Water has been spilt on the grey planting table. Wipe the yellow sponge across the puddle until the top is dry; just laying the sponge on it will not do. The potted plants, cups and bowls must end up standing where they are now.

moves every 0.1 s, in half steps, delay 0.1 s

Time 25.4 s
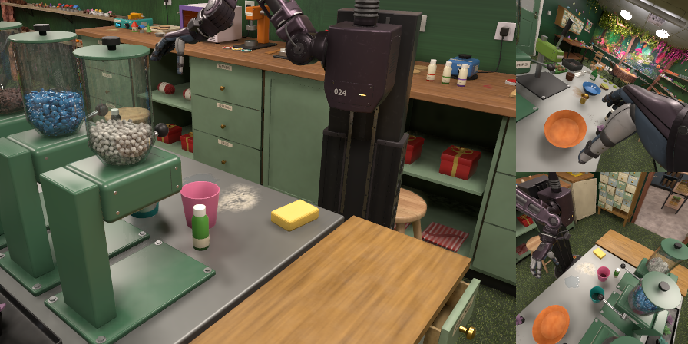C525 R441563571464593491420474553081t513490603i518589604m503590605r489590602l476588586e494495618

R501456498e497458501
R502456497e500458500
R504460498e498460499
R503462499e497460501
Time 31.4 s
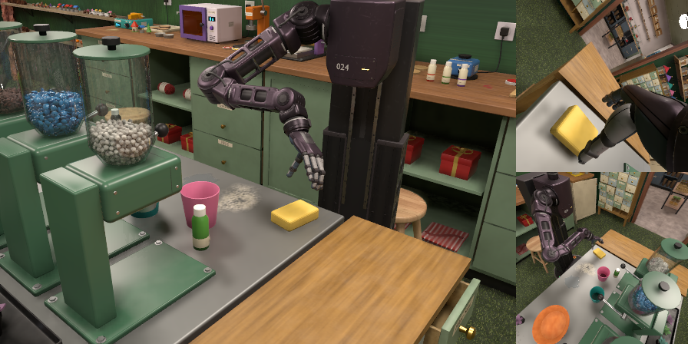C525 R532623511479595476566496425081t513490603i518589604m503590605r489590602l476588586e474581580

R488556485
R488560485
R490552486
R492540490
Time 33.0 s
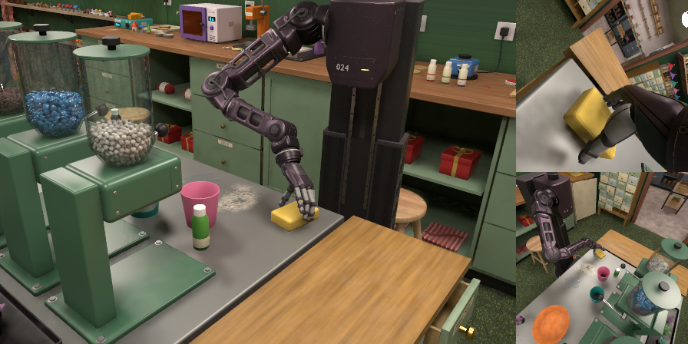C525 R528641507479595476566496425081t513490603i518589604m503590605r489590602l476588586e476585581

R502504497t500511501i500489501m500488500r500488500l500491504
R503508495i500488501
Rt500513500i500488500m500488500r500489500l500493503
Rt500504500i500499500m500499500l500496502
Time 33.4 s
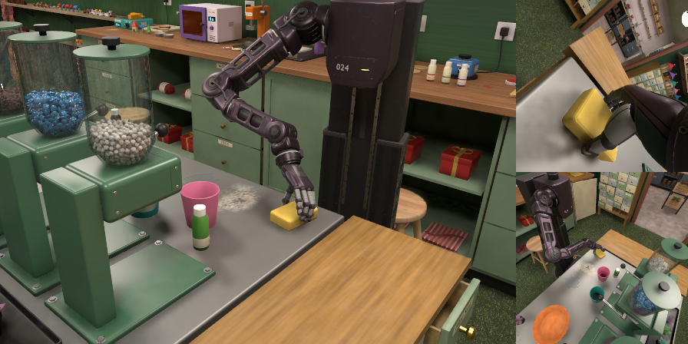C525 R528642506479595476566496425065t513500604i518577605m503578605r490578602l476579590e477586580

Rt501520500i500491501m500495500r500494500l501494502
Rt502534496i500482500m500490499r500494500l501493502
Rt502538492i500479498m500488498
Rt502529492i500481497m500489498r500492500l500494500
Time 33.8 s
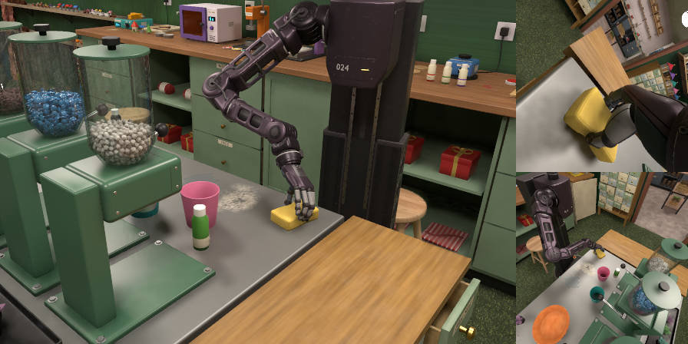C525 R528642506479595476566496425038t514519604i518569606m503571605r489573602l477572592e477586580

Rt501517495m500489499r500488500l500490500
R502496501t500508498i500489499m500491500r500487500l500490500
R501482503t499504499i500492499r500489500l500493500
R496464507500504500500t499503500i500494500r500492499l500496500
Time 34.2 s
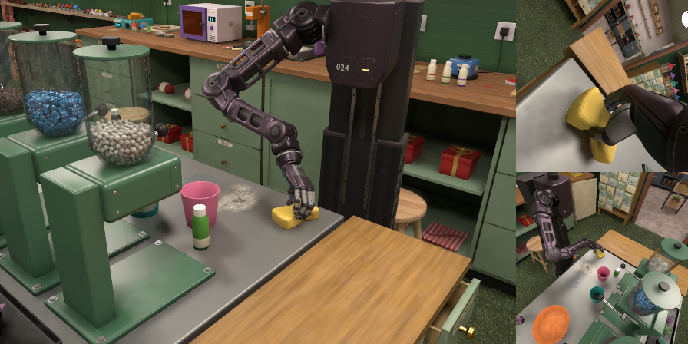C525 R528642506479595476566496425031t514521604i518564605m503564605r489564603l477562592e477586580

R484450518500508500500t499504500i500495500m500497500
R473446532500514500500t499504500i500496500m500498500
R458458552502520501500t499505499i500496499l500499500
R447476566502526501500t499505499i500497499
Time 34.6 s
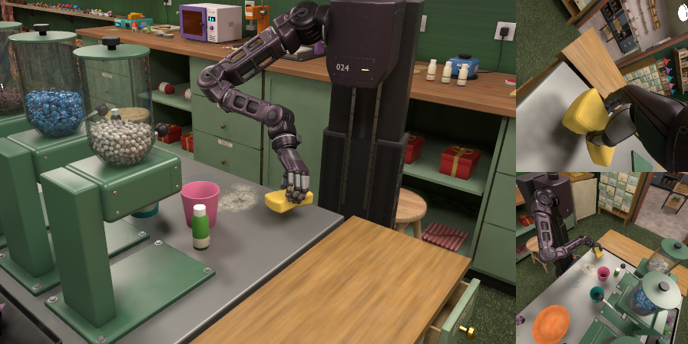C525 R522631513477595478559496419039t513513605i518564606m503564605r489561602l477559592e471580587

R441490572500526500500m500499500e490484598
R441496572500526500500t499507499i500497500e513506619
R441500572500526500500e532518629
R437502574499528502500t500507500e541512627
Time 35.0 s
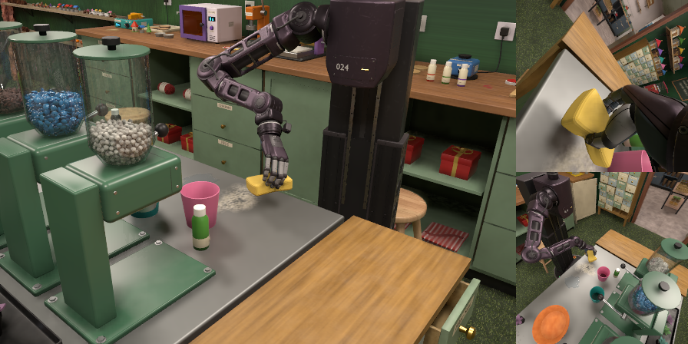C525 R511629526474595482545495411042t513510605i518565606m503564605r489560602l477559592e471579603

R433502576501528503500e543498624
R430500581501530503500e544482615
R426500584502532501500e545468609
R425500585502532501500e544458599
